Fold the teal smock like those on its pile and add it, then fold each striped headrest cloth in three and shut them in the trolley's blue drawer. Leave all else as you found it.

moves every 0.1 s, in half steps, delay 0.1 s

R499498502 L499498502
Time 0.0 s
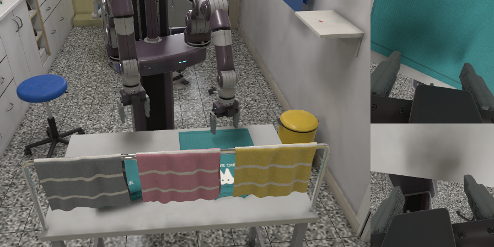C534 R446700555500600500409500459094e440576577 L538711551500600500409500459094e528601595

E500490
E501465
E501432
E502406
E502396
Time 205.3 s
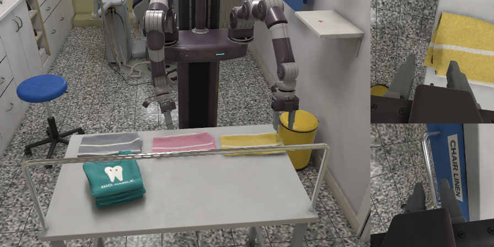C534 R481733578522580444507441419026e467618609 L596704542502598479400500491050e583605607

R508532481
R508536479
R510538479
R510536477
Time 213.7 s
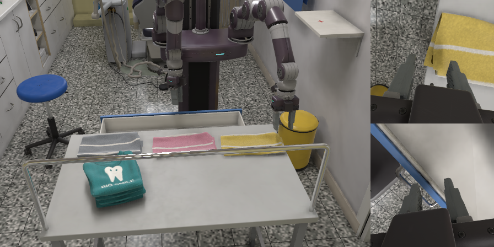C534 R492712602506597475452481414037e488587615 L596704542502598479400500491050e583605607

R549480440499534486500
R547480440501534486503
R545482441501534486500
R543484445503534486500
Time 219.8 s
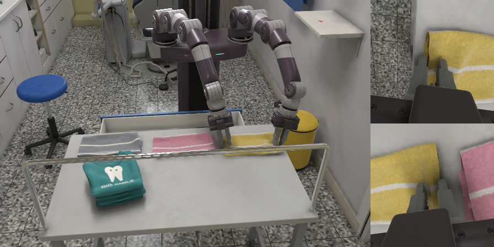C534 R539720535524595480403525500014e504623598 L590718534478595479402478500013e588626602

R508502501498500498493 L496502504501500508493
R508502501500500498493 L494504503502500504486
R506500500 L494502502500500502500
L496506504
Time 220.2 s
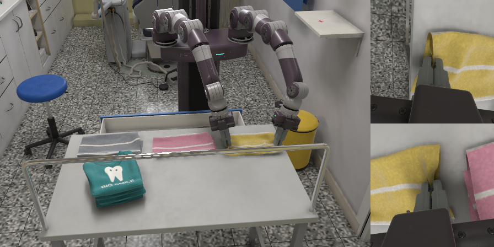C534 R541720535525595480403526499006e504623598 L590717534474594479403474500003e588626602

hold
R500502500500500500490
hold
R500500502
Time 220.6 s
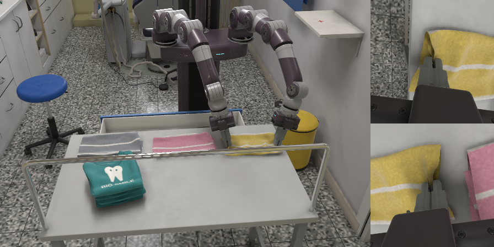C534 R541720535526594480403526499005e504624598 L590717534474594479404474500003e588626602

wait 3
L502504502500500494515
L504500502501500490519
L504494500501500488500
L504490502499500486510
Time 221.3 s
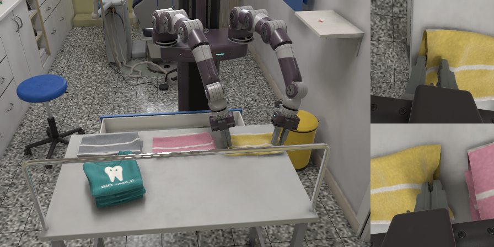C534 R541720534525595480403526500005e504623598 L590718534478595479403478500022e587625602

L502490502499500486500
L502492502499500486510
L502496502501500486500
L500498502501500486500
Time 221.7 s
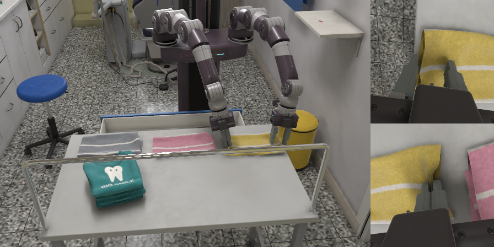C534 R541720535525595480403526499005e504623598 L591716534488597479401488500042e584622602

hold
L500496502498500496500
hold
hold
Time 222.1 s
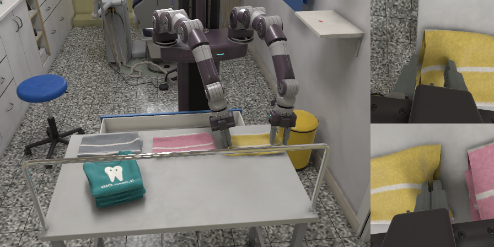C534 R541720535525595480403526499005e504623598 L591716534493597479400493500042e583620602

L498500502
hold
L498500502
L500502500
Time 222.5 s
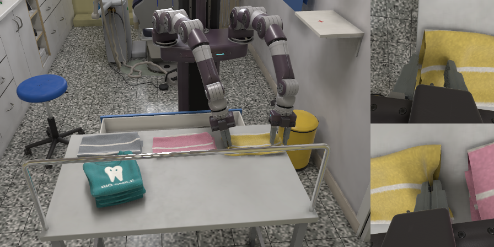C534 R541720535525595480403526499005e504623598 L591716534493598479400493500042e583621602

L498506498
L498508498
L498508498500500500503
L498508498
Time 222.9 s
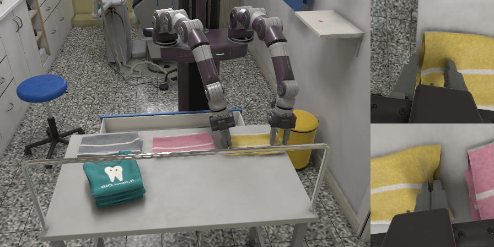C534 R541720535525595480403526499005e504623598 L591718533493598479400493500042e583623601

L498504498500500500495
L496504500
L494502502500500502495
L492502503
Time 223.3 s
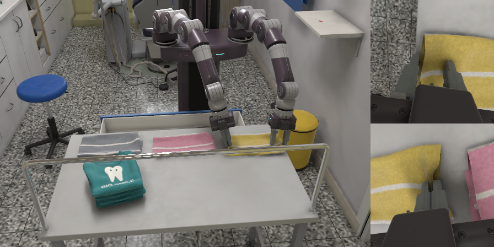C534 R541720535525595480403526499005e504623598 L591719532493598479400493500035e583624601

L492502503500500504496
L492502503500500504500
L494502502500500504495
L492502501500500504500
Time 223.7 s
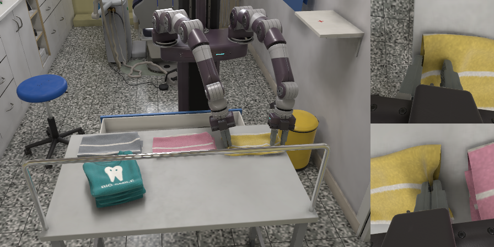C534 R541720535525595480403526499005e504623598 L590719532491597479400491500026e583624601

L492502503500500506496
L492502503500500506500
L494502503501500508495
L494502503501500508500
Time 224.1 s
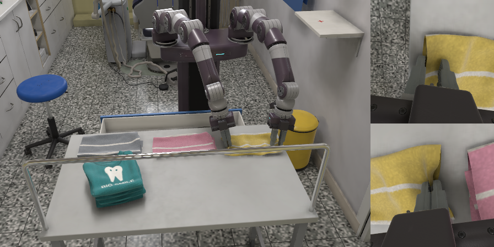C534 R541720535525595480403526499005e504623598 L589719532488597479401488500018e584625601

L494502503499500510495
L492504503499500512500
L492502503501500514493
L492504503501500514493
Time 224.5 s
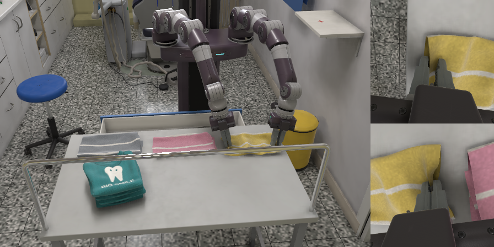C534 R541720535525595480403526499005e504623598 L588719532481596479402480500008e586626601

L494504502499500510500
L496504502500500506500
hold
hold
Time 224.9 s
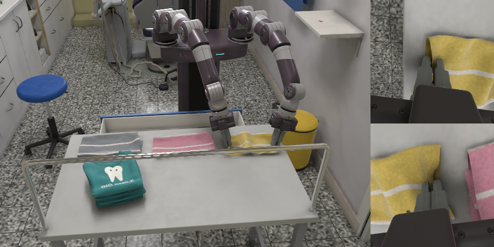C534 R541720535525595480403526499005e504623598 L587718532474594479403474500007e587628601

R498490502 L498494504
R496480504 L498484506
R496470504 L500472506
R495464508 L499464508500500500495
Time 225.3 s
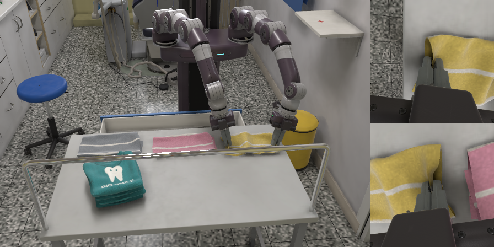C534 R541717535525595480403526500005e504620598 L587717533474594479403474500005e587624602

R495458510 L499460512
R495458514 L499458514
R495458516 L497456516
R497458518 L497456518
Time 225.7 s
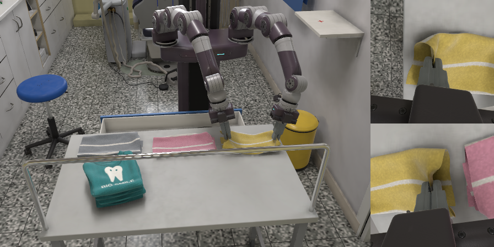C534 R540709537526594479403526500005e503611600 L587709535474594479403474500003e587616604

R497464518 L497462518
R497470514 L497468516
R497482508 L497482510
hold
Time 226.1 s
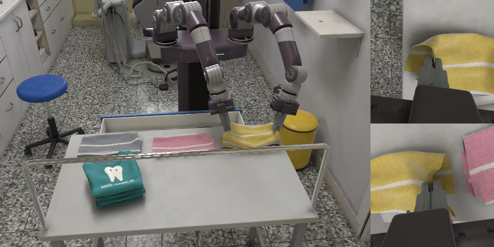C534 R540702539526594479403526500005e502605603 L587701538474594479403474500003e586609606

hold
hold
L500496502
R498494504 L500492504
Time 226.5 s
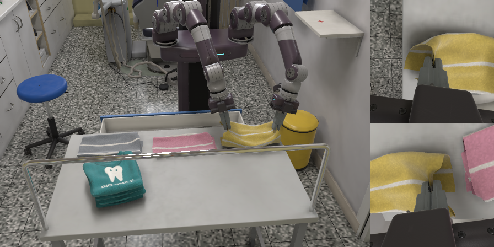C534 R540702539525595480403526500005e502605603 L587701538474594479404474500003e586609606

R497476508 L499474508
R495454514502502500500 L499454514502502498500
R494432520 L500432520504502498500
R494422522504500500500 L500422524504502500500
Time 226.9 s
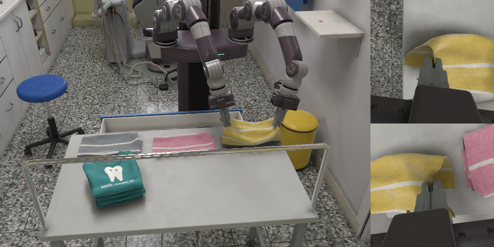C534 R539696541525595480403526501005e501598606 L587695540475595480403474500003e586602609

R492424525504500500500 L500424528504504500500
R492434529504500500500 L497434532506504500500
R489446535506498500500 L495444540506500500500
R486456545 L490454549506498500500
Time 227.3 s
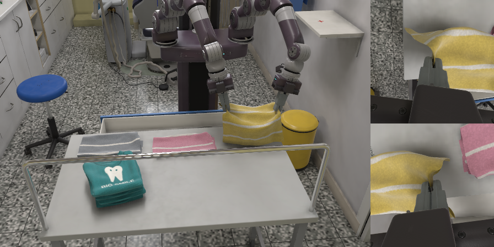C534 R538679547525595483403526501005e499588612 L587679547474595483403474501003e585591615

R481462555506496500500 L483462559
R477468562506496500500 L476466568506500500500
R473476564506496500500 L472472572506498500500
R469484564506496500500 L468482572506498500500
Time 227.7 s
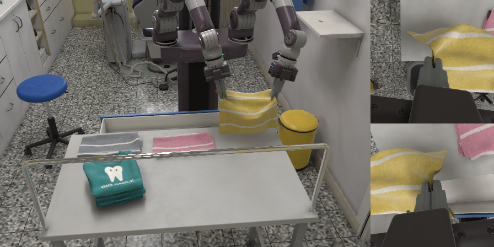C534 R534673558526596486403526499005e495578620 L583673558474595485403474499003e582580624

R461492561506494500500 L462492569506500500500e479462532
R453498560506494500500 L454498567508500499500e478466528
R443504560506496500500 L443502564506498498500e472470528
R433506557506496500500 L433504565506498500500e468476529
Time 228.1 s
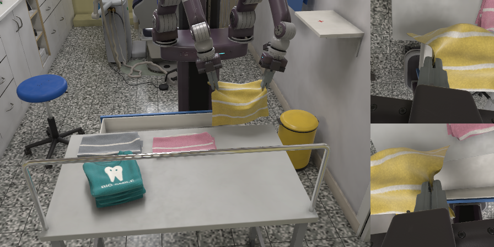C534 R524672572527596490404526497005e490571627 L573672573475596489403475496003e577572632

R425508556506494502500 L427506564506498500500e468480527
R425510556506494502500 L427508562506498500500e466482525
R429512554506496502500 L431510561506498502500e468486521
R435514553506496502500 L435512559506498502500e470490518
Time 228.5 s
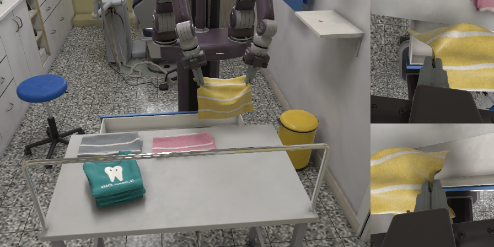C534 R509674583527596495404526494005e482567632 L558674586475597492403475494003e569567638

R439518553506496502500 L441516555e473494514
R444522552506496500500 L445520554504500500500e473496510
R448526550506496500500 L447526554506500500500e474502504
R452532548 L452530552506500502500e474506498
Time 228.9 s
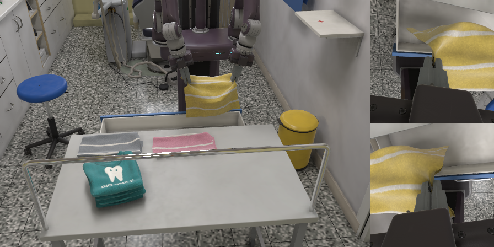C534 R498678592527596499404527493005e477567634 L547678596475597494403475493003e563566640

R460534543504498502500 L460532545506500502500e481508490
R471534534506496502500 L471534536e481512482
R480536524 L482536527
R486538519 L490536519
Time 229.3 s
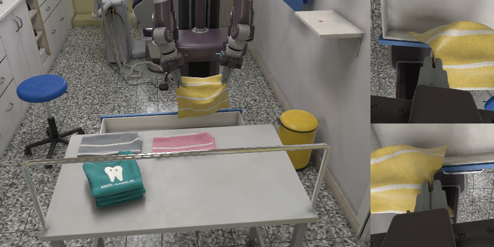C534 R490686600526596503404526491005e474569631 L539685604475597497404474492003e559569637

R493534515 L495534516502500500500
R495528512 L495528512
R498514506 L498516506
R500504504 L500504504
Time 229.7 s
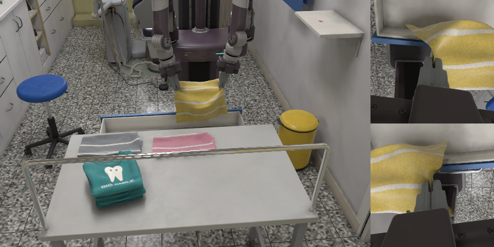C534 R488693602526596503404526491005e473573627 L537692607474597498404474491003e558573633

hold
hold
hold
R500498500
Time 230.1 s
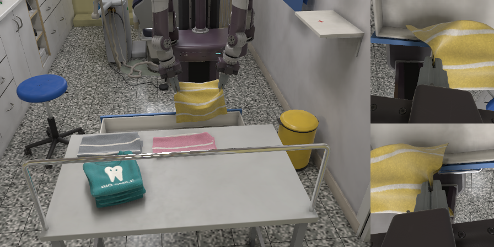C534 R488693603526597503404526491005e473573627 L537692607474597498404474491003e558573634

hold
L502500502
hold
hold
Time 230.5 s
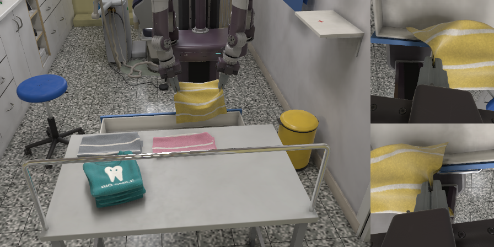C534 R488693602526597503404526491005e473573627 L538693607474597498404474491003e558573633

hold
hold
R499510514500502502500 L501512510500502500500
R498524524500504502500 L501524518500504500500
R498532530500504500500 L498532522498504500500
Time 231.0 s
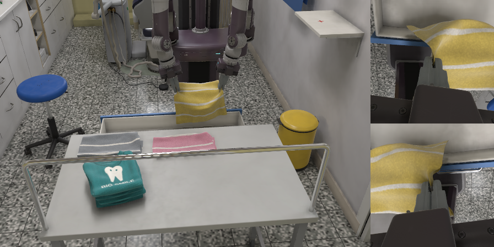C534 R488696605525597502404526493005e473574627 L537695608474597499404474493003e557575632

R498536530500504500500 L498534520498504500500
R498534524498506500500 L501534514500504500500
R499530518 L501530508500504500500
R499524512500504500500 L502526504500504500500
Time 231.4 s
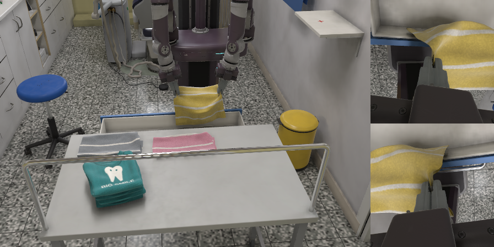C534 R488703609526596501404526496005e473580627 L537703611474597499403474496003e556581631

R499520510500504502500 L500520504500504500500
R500510506500504502500
R500502504 L502502502498502500500
hold
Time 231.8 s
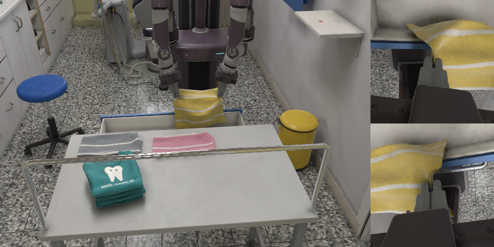C534 R488706611526597501403526498005e473583627 L537706611474597499403474498003e556584630

hold
L500498502
L500498502
R502498500
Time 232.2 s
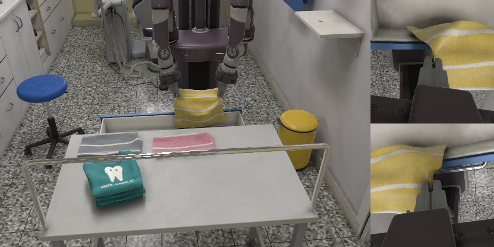C534 R488706610526597501403526498005e473583627 L537706611474597499403474498003e556584630

hold
R502498502
hold
hold
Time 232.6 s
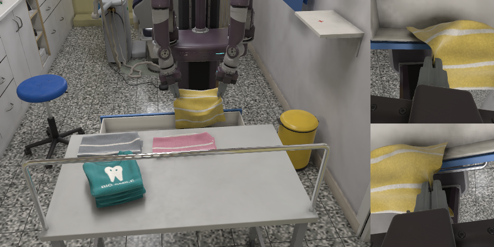C534 R488706610526597501403526498005e473583627 L537706611474597499403474498003e556584630

hold
hold
hold
hold
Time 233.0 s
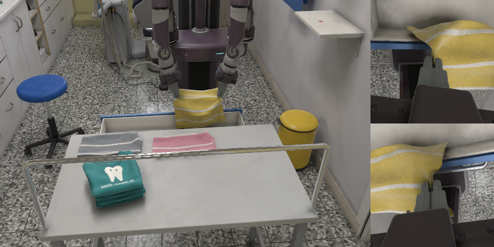C534 R488706610526597501403526498005e473583627 L537706611474597499403474498003e556584630

R503510488 L501510488
R504522472 L502522472
R504528450 L504530450
R503528436 L505530436
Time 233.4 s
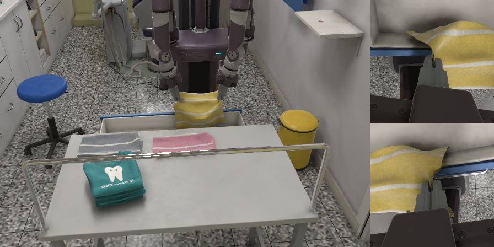C534 R489710604526597501403526498005e473587621 L537710605474597500403474498003e556588624

R505526440496500500500 L507526440498498500500
R504524450494502500500 L504522450496498500500
R503520462494502500500 L503520462494498502500
R503520466494502500500 L503520466492500501500
